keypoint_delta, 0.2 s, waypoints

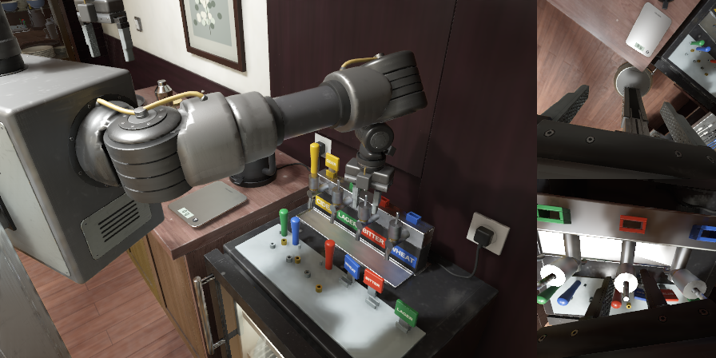R 229 596 810, 0 100 0, 83 0 -55, 41. L -385 208 931, 0 100 0, 87 0 -50, 110. Base. Camera 766, -2 53 85, 100 4 0

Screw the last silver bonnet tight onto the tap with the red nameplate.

R500499500494500473505500528 L500499500 B500500500
